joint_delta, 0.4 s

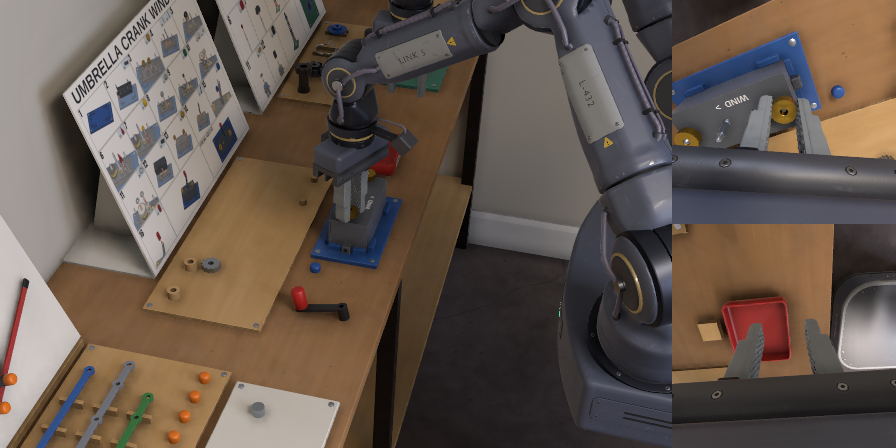R joints 19 32 5 89 -27 56 -91, 493 -353 110, 0 0 -100, -100 -3 0, 38. L joints -56 69 -47 78 31 58 166, 498 -49 71, 0 0 -100, 41 91 0, 21. Torso joints 464. Base. Camera 147 1218 1010, 23 -77 -59, -96 -29 1

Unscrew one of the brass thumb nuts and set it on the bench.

L501498500498499504501494 B500500500
